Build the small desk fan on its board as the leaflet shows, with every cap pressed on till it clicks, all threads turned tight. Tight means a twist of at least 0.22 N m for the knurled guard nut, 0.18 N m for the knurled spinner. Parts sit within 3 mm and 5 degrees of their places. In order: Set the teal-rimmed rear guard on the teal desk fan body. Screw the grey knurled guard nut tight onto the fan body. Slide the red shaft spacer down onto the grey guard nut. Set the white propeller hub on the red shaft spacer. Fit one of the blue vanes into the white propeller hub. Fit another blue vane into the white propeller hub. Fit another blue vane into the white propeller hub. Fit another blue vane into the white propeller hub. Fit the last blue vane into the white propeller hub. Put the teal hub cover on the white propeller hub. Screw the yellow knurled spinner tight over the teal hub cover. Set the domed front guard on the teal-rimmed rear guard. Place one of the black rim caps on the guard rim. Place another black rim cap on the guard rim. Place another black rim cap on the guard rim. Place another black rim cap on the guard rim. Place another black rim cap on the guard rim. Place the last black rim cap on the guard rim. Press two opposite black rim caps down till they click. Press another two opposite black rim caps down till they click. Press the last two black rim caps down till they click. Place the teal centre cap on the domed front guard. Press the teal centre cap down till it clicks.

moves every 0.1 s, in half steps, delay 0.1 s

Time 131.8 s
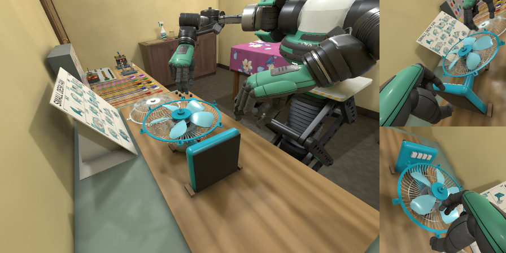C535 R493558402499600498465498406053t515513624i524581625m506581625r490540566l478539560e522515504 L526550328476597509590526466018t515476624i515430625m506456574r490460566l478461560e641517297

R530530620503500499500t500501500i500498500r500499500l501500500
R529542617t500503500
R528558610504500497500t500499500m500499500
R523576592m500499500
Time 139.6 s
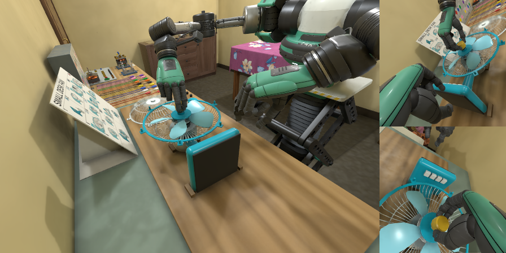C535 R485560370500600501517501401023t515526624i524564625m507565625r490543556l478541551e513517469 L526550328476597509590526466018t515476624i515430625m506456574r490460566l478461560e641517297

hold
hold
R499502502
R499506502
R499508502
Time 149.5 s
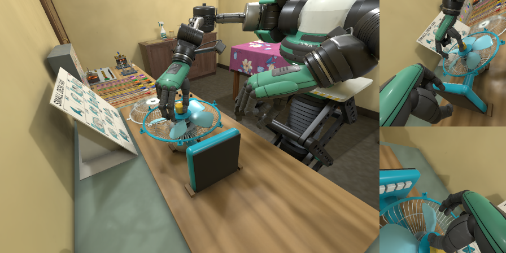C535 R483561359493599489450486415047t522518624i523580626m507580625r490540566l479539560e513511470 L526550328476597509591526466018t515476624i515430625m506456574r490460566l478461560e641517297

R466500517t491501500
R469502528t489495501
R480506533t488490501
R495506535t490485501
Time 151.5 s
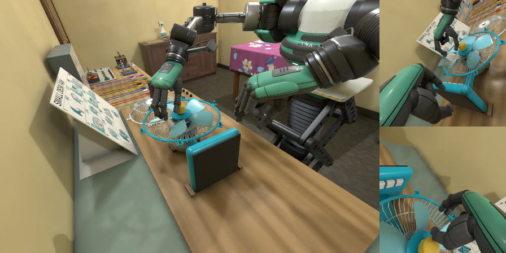C535 R479560361492599488450486415037t521528623i523580626m507580625r490540566l479539560e513510470 L526550328476597509591526467018t515476624i515430625m506456574r490460566l478461560e641517297

R509506528t492483501
R519504520t497482501
R527500508t501487501
R528498497t503492501
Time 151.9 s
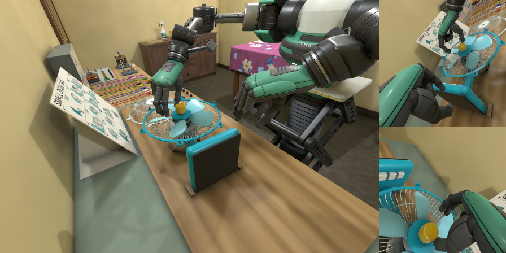C535 R480561367492599488450486415052t509512624i523580626m507580625r490540566l479539560e513511476 L526550329476597509590526466018t515476624i515430625m506456574r490460566l478461560e641517297

R526498486t504497500
R521500479t504501500
R512500475t505504500
R502500472t505506501
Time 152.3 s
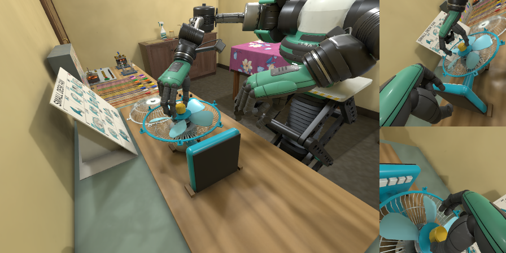C535 R485561364492599489450486415060t511504624i523580626m507580625r490540566l479539560e513511475 L526550328476597509590526466018t515476624i515430625m506456574r490460566l478461560e641517297

R491498476t505509501e498496475
R481498480t503512501e499494478
R471498491t500513500
R464500501t496515500
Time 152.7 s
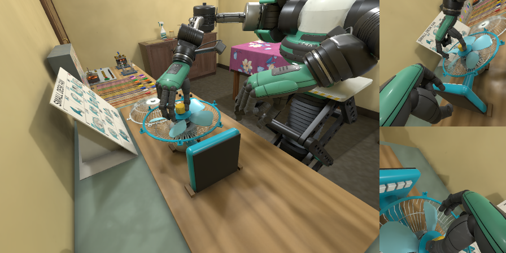C535 R484561360493599489450487415061t520504624i523580626m507580625r490540566l479539560e513510470 L526550328475597509590526466018t515476624i515430625m506456574r490460566l478461560e641517297

R463500513t493517499
R463500522t491518499
R476504528t489512499
R487504532t487507499
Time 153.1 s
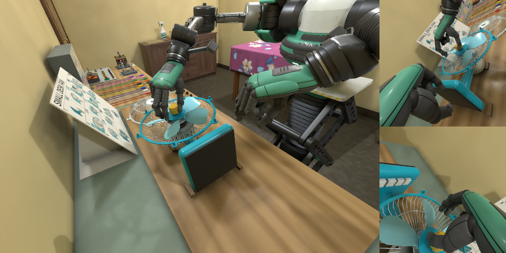C535 R479560362493599488449486415045t524520624i523580626m507580625r490540566l479539560e513511470 L526550328475596509590526466018t515476624i515430625m506456574r490460566l478461560e641517297

R499504530t485500500
R507502528t483494500
R514502518t482490500
R517502510t482488500
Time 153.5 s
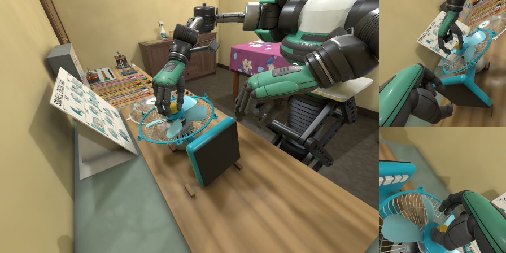C535 R481561365493599488450486415039t521525623i523580626m507580625r490540566l479539560e513511475 L526550328475596509590526466018t515476624i515430625m506456574r490460566l478461560e641517297

R519500516t482488499
R520498523t488491499
R515496516t504496501
Rt510500502
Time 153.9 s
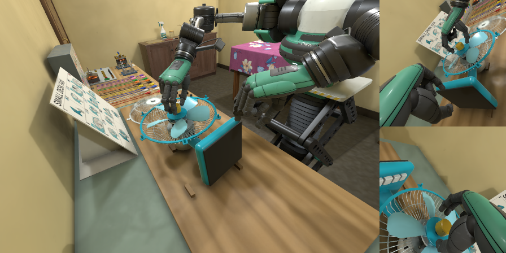C535 R485561368492599488449486415052t503513623i523580626m507580625r490540566l479539560e514511479 L526550328476597509590526466018t515476624i515430625m506456574r490460566l478461560e641517297

Rt511501501
R500500500
L503500504500498500500t500498500i500503500
L514500522502490505500t500496500i500505500
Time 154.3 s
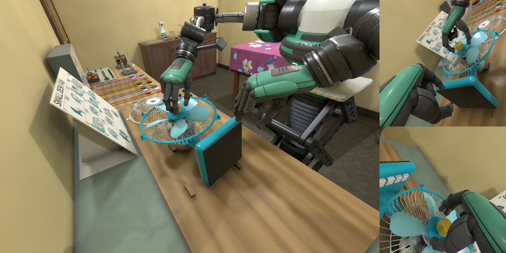C535 R486560369492599488450486415052t515513624i523580626m507580625r490540566l479539560e514511479 L526550328476597509591526467018t515476624i515430625m506456574r490460566l478461560e641517297

L531504543503482512500t500495500i500505500
L546520561503476517500t500495500i501506500
L554536574505474518500t500496500i501506500
L548550571505474518500t500496500i501506500
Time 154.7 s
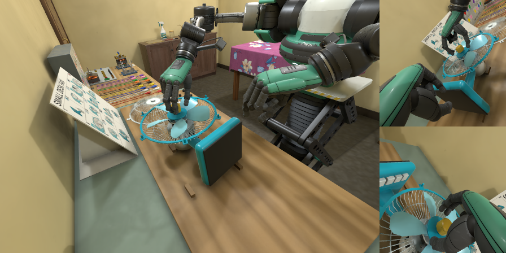C535 R486560369493599488450486415052t515513624i523580626m507580625r490540566l479539560e514511479 L531552335468594507592533477010t515471624i515435626m506456574r490460566l478461560e648517298

L536560561502474519500t499496500i500506500
L525566551500474518500t499496500i500505500
L511576543500472520500t500495500i501506500e482568505
L501590531499470522500t500495500i501506500e473592511
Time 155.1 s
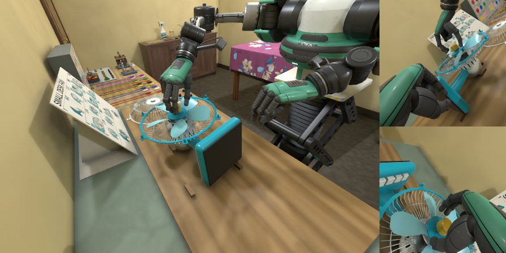C535 R486560369493599488450486415052t515513624i523580626m507580625r490540566l479539560e514511479 L539565350454589501589546496000t515465624i516443626m506456574r490460566l478461560e653523299

L492598521499470522500t500495500i500505500e467600520
Re500492500 L483600512499472522500t500495500i500504499e463594527
L482584505497478516500t500497500e468576527
L488556503497484512500t501495498i501507498m500500499r500500499l500500499e477552520
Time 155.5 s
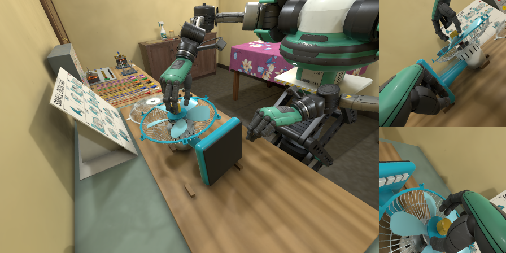C535 R486560369492599488450486415052t515513624i523580626m507580625r490540566l479539560e514510479 L536585353442581491580558514000t515460625i516448626m506456574r490460566l478461560e646542302

L493530501i501506498m500500497r500500497l501500497
hold
Lm500500497r500500497l501499497
L501498498499500502500t500495499i500501500r500499498l500499499
